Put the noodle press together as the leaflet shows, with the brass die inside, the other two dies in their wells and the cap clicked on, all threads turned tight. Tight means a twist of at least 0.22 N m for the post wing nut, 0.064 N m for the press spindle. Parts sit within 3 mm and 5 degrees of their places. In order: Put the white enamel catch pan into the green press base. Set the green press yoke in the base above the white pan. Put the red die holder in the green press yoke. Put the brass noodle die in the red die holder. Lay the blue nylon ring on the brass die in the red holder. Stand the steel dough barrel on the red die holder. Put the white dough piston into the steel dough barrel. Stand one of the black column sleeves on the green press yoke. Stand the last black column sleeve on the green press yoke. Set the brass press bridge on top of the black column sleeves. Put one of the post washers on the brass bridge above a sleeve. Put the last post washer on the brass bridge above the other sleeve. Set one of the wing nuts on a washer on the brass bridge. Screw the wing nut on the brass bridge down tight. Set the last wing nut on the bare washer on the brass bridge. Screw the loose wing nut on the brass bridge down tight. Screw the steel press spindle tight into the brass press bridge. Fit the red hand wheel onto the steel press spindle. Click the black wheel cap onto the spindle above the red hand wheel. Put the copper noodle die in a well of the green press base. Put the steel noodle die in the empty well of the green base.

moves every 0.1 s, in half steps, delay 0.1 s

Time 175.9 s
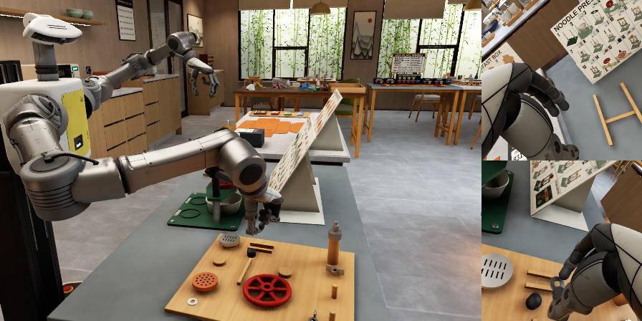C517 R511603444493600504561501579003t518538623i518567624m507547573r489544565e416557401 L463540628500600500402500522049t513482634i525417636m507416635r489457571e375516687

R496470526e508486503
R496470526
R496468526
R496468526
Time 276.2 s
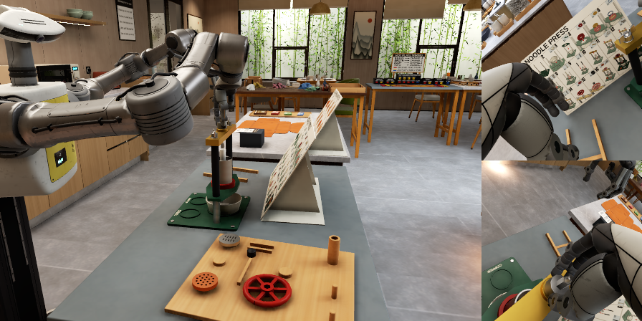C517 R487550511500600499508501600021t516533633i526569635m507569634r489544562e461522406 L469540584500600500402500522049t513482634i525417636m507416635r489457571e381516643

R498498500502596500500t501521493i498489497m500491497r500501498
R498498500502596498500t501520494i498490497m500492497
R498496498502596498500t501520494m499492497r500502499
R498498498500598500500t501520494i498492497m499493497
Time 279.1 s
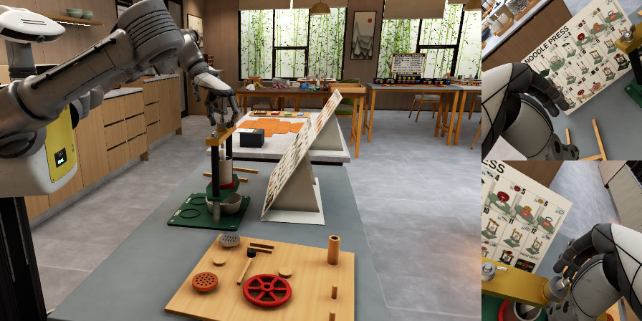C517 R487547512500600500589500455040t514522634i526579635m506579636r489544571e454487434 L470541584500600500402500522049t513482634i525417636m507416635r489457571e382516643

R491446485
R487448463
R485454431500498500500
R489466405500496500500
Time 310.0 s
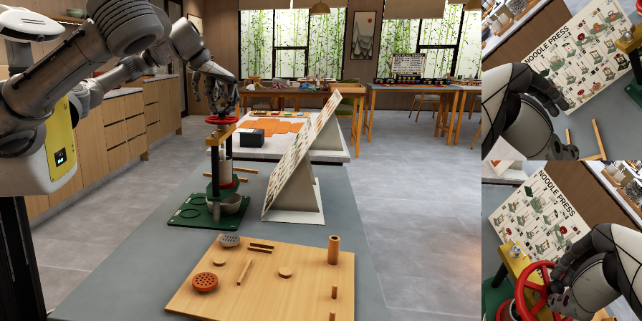C517 R487541512499600500595501532023t515530634i527569635m507569635r489546561e450486413 L469541584500600500402500522049t513482634i525417636m507416635r489457571e381516643

Rt499496500i499506500m500507500r500499506
Rt500499500m500502500r500499506
Rr500499505
R500496496r500499504
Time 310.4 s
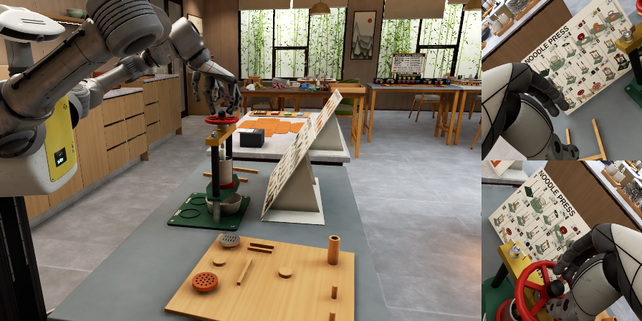C517 R487541512499600500595501532034t515526634i526575635m507576635r489544568e450486413 L469541584500600500402500522049t513482634i525417636m507416635r489457571e381516643

R500482496m500499500
R499468490
R500466464e482488473
R504472436t500498500i500502500m500502500e476494448
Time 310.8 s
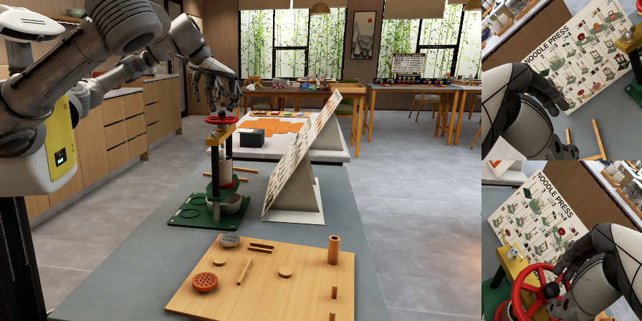C517 R487537510499600500595501532033t515526634i526575635m507575635r489544571e447484410 L470541585500600500402500522049t513482634i525417636m507416635r489457571e381516643

R506484411t499494500i500506500m500506500e473506426
R507496397t499491500i500509500m500509500e470516416
R507516395500496500500t498490500i500510500m500510500e468528412
R503534402500490500500t498489500i500511500m500510500e468536412
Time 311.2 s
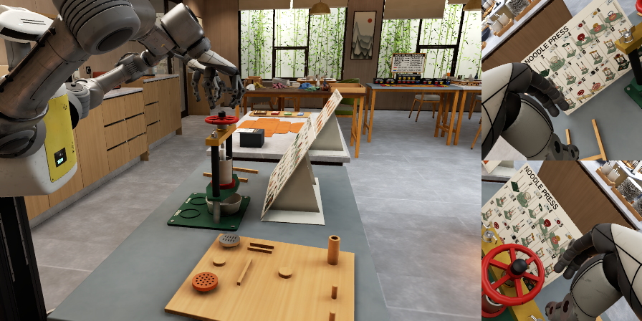C517 R489535491499600501595500532047t513519634i526583635m507583635r489544571e440487392 L469541584500600500402500522049t513482634i525417636m507416635r489457571e381516643

R500550408498486500500t498490500i500509500m499509500
R498560412498486500500t499494500
R496568416500484500500m500503500
R494572420500482500500i500501500
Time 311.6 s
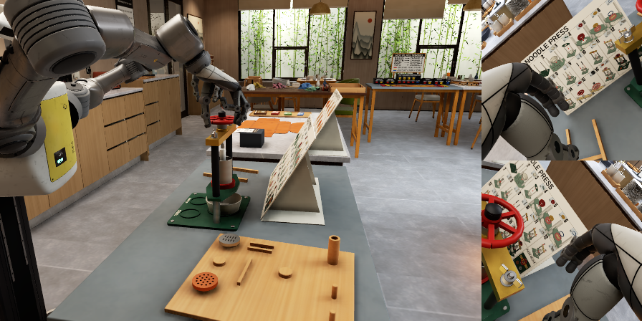C517 R489548469500600500590500543068t512509634i526593635m507593635r489544571e432497374 L469541584500600500402500522049t513482634i525417636m507416635r489457571e381516643

R493574422500482500500
R491574422500480500500
R491572422502480500500
R491570422502480500500e447528456
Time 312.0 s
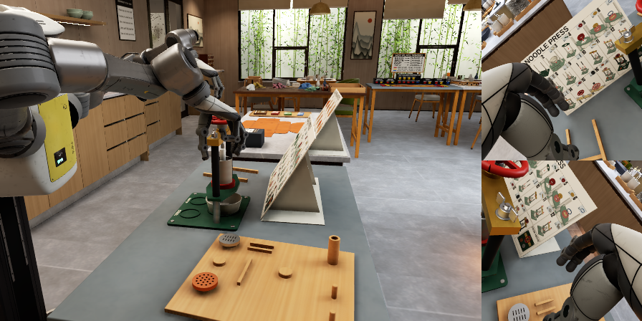C517 R488564453500600500583500556069t512508634i526593635m507593635r489544571e421506361 L469541584500600500402500522049t513482634i525417636m507416635r489457571e381516643

R490570420500480500500e447522462
R490570420500480500500e449520465
R490568420500482500500
R490568418500482498500
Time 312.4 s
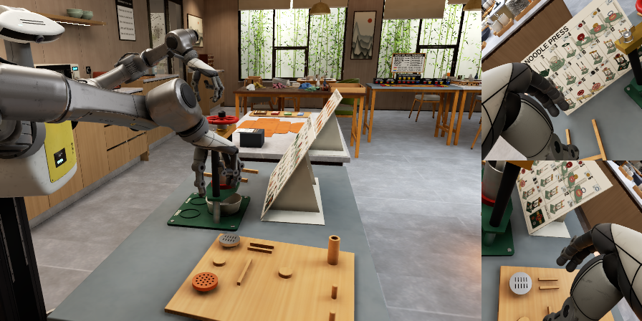C517 R486580436500600501573499568069t512508634i526593635m507593635r489544571e409511353 L469541584500600500402500522049t513482634i525417636m507416635r489457571e381516643

R488566419500482498500
R488566419500484500500
R489566423500486500500
R491564428500488500500
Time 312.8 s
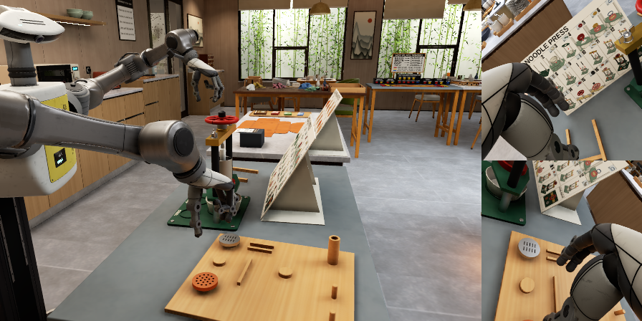C517 R484593420501600501565498576069t512508634i526593635m507593635r489544571e401514349 L469540584500600500402500522049t513482634i525417636m507416635r489457571e382516643

R492552448500490500500
R496538470
R497518488
R498504498
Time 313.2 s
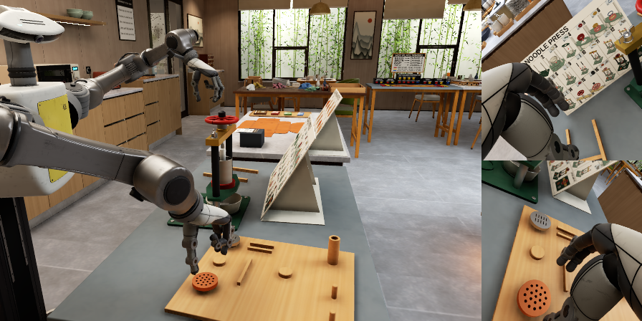C517 R483604410501600502561498579069t512508634i526593635m507593635r489544571e401515348 L470541584500600500402500522049t513482634i525417636m507416635r489457571e382516643

hold
hold
hold
hold
R498498504
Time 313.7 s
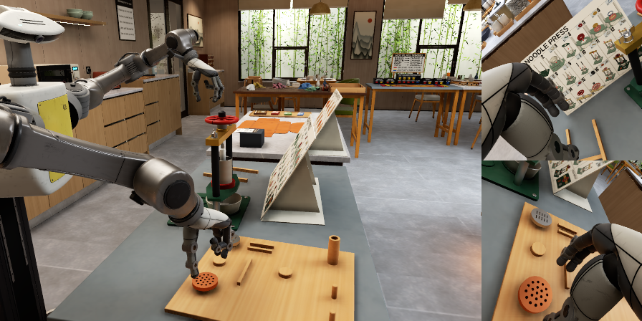C517 R483604410501600502561498579069t512508634i526593635m507593635r489544571e401515348 L470541584500600500402500522049t513482634i525417636m507416635r489457571e382516643

hold
hold
hold
R492518505
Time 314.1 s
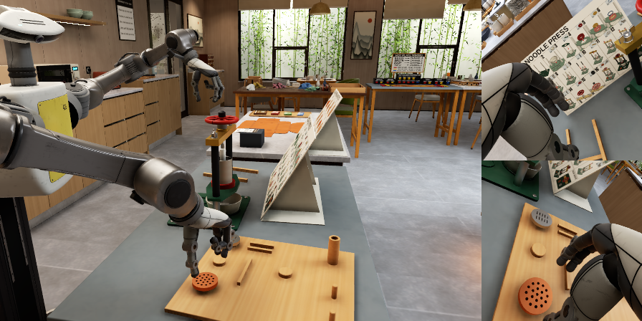C517 R483604411501600502561498579069t512508634i526593635m507593635r489544571e401515348 L470541584500600500402500522049t513482634i525417636m507416635r489457571e382516643

R486540507500498498500
R486546507
R490542505
R494532504
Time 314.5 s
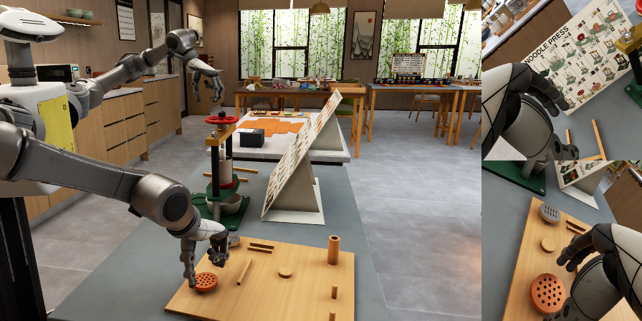C517 R481613412501600501560498580069t512508634i526593635m507593635r489544571e403518348 L470541584500600500402500522049t513482634i525417636m507416635r489457571e382516643

R496522502e516504505
R498510500
hold
hold
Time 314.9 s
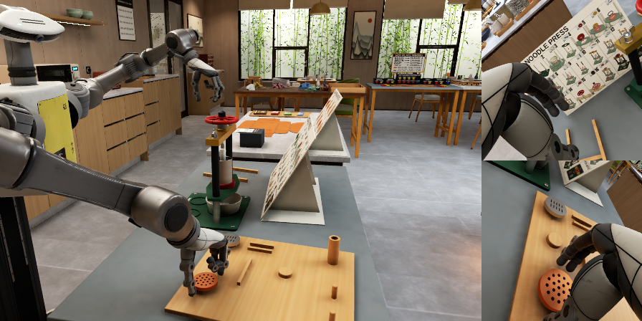C517 R481616413502600501560498580069t512508634i526593635m507593635r489544571e405519349 L469541584500600500402500522049t513482634i525417636m507416635r489457571e381516643

Rt500501500i500498500m500498500
Rt501504500i500495500m500495500
Ri500495500
Rt501504500i500495500m500495500
Rt501504500i500495500m500495500
Rt501504500i500495500m500495500
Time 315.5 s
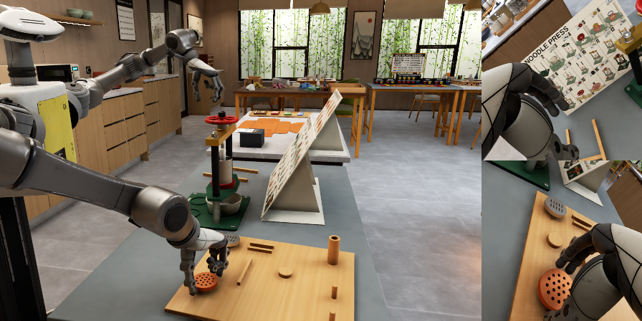C517 R481616413502600502560498580059t512513634i526587635m507587635r489544571e405519349 L469541584500600500402500522049t513482634i525417636m507416635r489457571e381516643

Rt501504500i500495500m500495500
Rt501504500i500495500m500495500
Rt500499500i500499500m499500500
Rt500505500i500499500m500499500
Rt501510499i499497499m500497499r500500497
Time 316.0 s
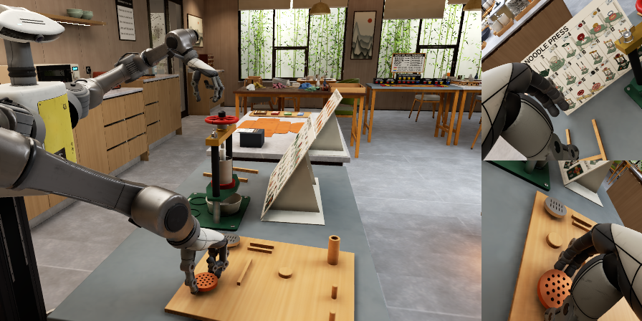C517 R481616413502600502560498580052t513515634i526583636m506583635r489544571e405519349 L469541584500600500402500522049t513482634i525417636m507416635r489457571e381516643

Rt501513499i499495500m500495499
Rt501511499r500500497
R498498500t501512498i500493499m500493498r500500497
Rt501512499m500493499r500500497
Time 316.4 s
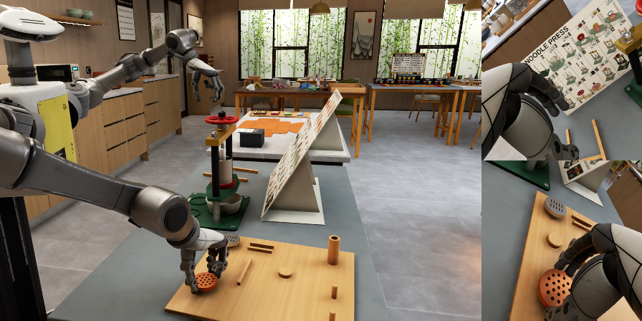C517 R481616413502600502560498580049t513517634i526583636m507583635r489544567e405519349 L469541584500600500402500522049t513482634i525417636m507416635r489457571e381516643

Rt501512499r500500497
Rt501512498m500494499r500501497
R498494500t501512498r500501497
R498474504t501512498r500501497
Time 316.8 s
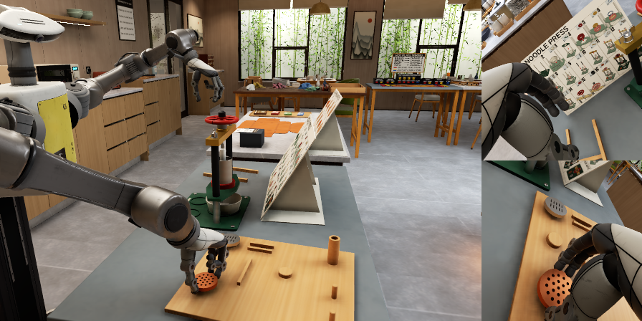C517 R481616412501600501560498580049t513517634i526582635m507582635r489545563e405518349 L470541584500600500402500522049t513482634i525417636m507416635r489457571e381516643

R499446510t501512498r500501498
R496422524t501512498
R495406540t501512498r500501499
R495400548t501512499
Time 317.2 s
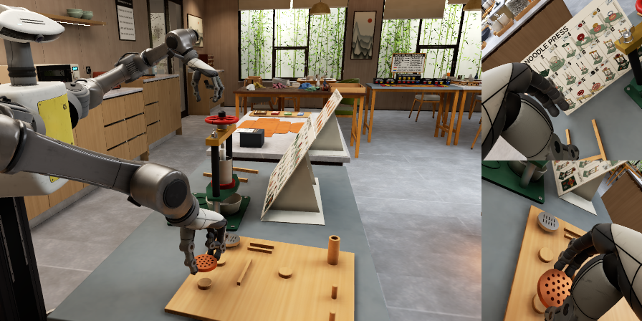C517 R480601417502600501560498580049t513517634i526582635m507582635r489546561e401514348 L469540584500600500402500522049t513482634i525417636m507416635r489457571e381516643

R494402555t501512499
R492406559t501512499
R492408563500498500500t501513498
R490408565500496500500t501513498
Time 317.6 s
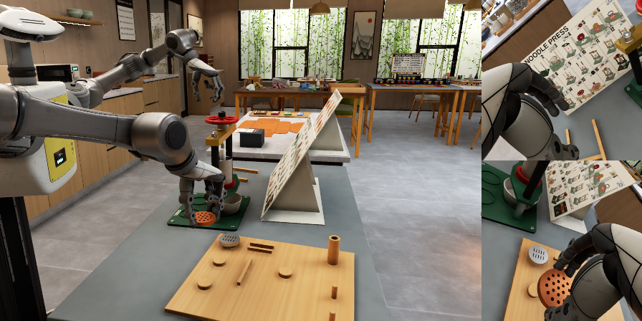C517 R479578431502600501560498580049t513517634i526582635m507582635r489546560e401510350 L469541584500600500402500522049t513482634i525417636m507416635r489457571e382516643

R491410567t501513498
R489414567500496502500t501512498e534472524
R487416571500496502500t501512499e538468527
R485418575500496500500e540468529
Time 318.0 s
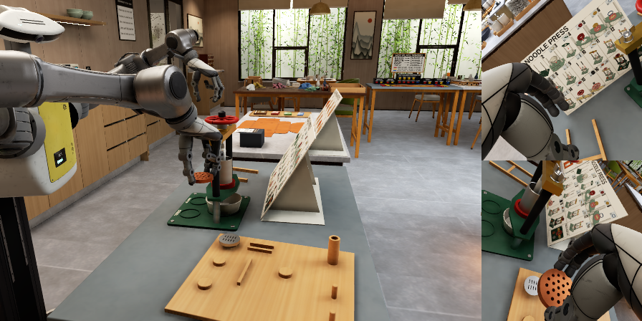C517 R477562444501600501558498582049t513517634i526582635m507582635r489546560e408505354 L470541584500600500402500522049t513482634i525417636m507416635r489457571e382516643

R481422577502496500500
R479426580502496500500
R478432584500494500500
R474440588
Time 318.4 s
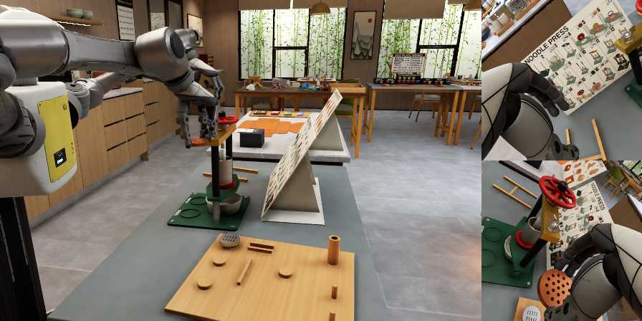C517 R473546462502600501555498583049t513517634i526582635m507582635r489546560e417498362 L469541584500600500402500522049t513482634i525417636m507416635r489457571e382516643

R468450592502496500500e550464555
R462462595502496500500e548462561
R459474597502496500500e551464567
R459490599502494500500e553472571
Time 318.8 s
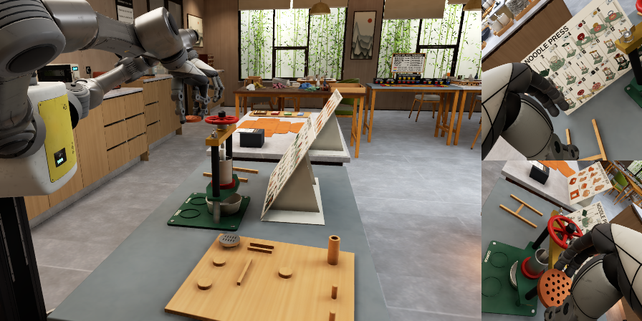C517 R466538483501600501553499585049t513517634i526582635m507582635r489546560e428490375 L469541584500600500402500522049t513482634i525417636m507416635r489457571e382516643

R459506597e555480576
R458526595500496500500e558488578
R460542589502496500500e558498580
R468558582502496500500e560512578
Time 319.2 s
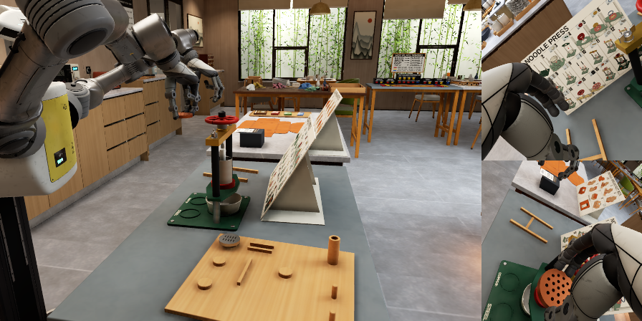C517 R458543504501600501550499587049t513517634i526582635m507582635r489546560e440486392 L469541584500600500402500522049t513482634i525417636m507416635r489457571e382516643

R473570574502496500500
R482582563502496500500
R492590555502496500500
R501598544502496500500
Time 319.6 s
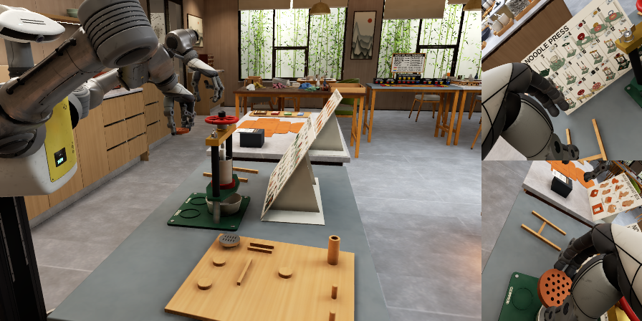C517 R454560519501600500548499588049t513517634i526582635m507582635r489546560e453494408 L469541585500600500402500522049t513482634i525417636m507416635r489457571e382516643

R508602535502496500500
R514604527502496500500e543590535
R519604521e536594526
R523606514502498498500e529596520
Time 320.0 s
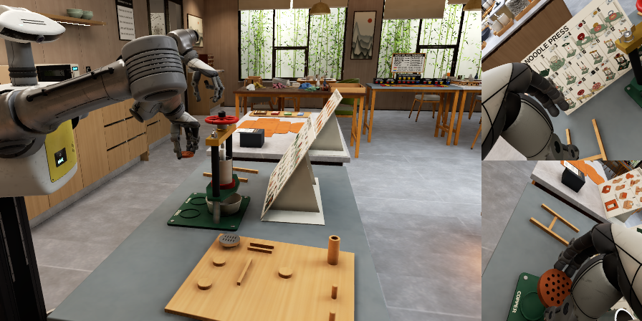C517 R457582526500600501545499589049t513517634i526582635m507582635r489546560e462512417 L469541584500600500402500522049t513482634i525417636m507416635r489457571e382516643

R527606512502498498500e523598516
R529606508e517600511
R528602502e510594505
R522584498e506578500
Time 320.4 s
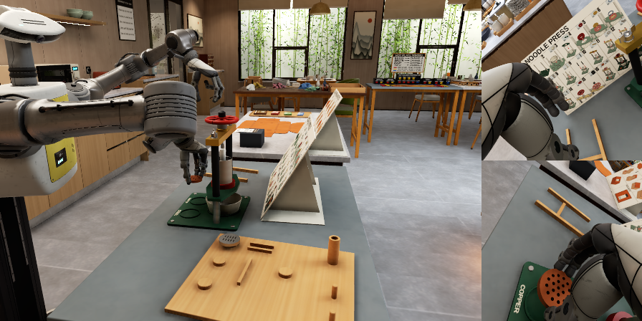C517 R464607529501600501544499590049t513517634i526582635m507582635r489546560e466532421 L470541584500600500402500522049t513482634i525417636m507416635r489457571e381516643

R514564497e502558502
R506534496
R500510496
hold
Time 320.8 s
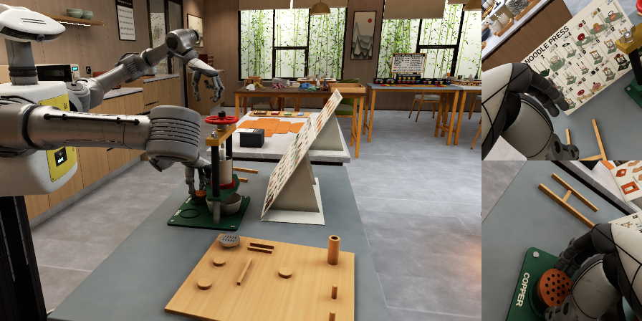C517 R465614529501600501544498590049t513517634i526582635m507582635r489546560e466539421 L469541584500600500402500522049t513482634i525417636m507416635r489457571e381516643

hold
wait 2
R500498496
R500498494
hold
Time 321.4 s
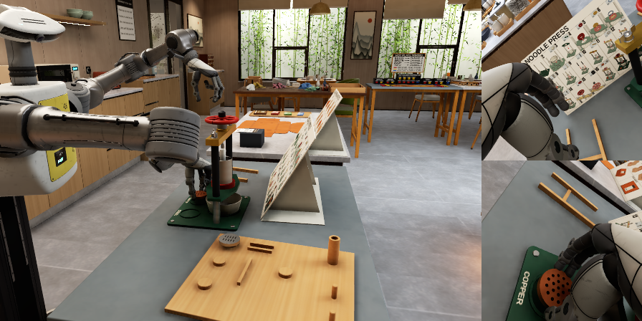C517 R465614529501600501544498590049t513517634i526582635m507582635r489546560e466540420 L469541584500600500402500522049t513482634i525417636m507416635r489457571e381516643

hold
hold
R500502500500500498500
R500508500
R498514498498500498500
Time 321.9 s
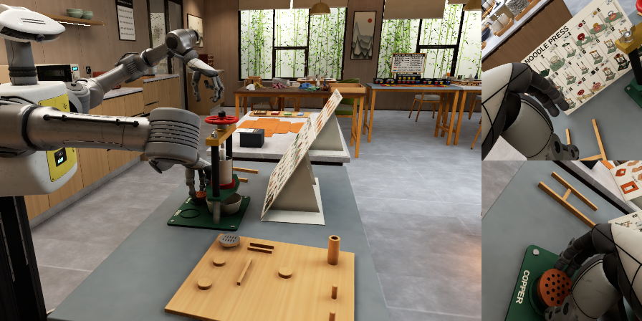C517 R465615529502600501544498590049t513517634i526582635m507582635r489546560e466541420 L469541584500600500402500522049t513482634i525417636m507416635r489457571e381516643

R498514498
hold
R498500498
hold
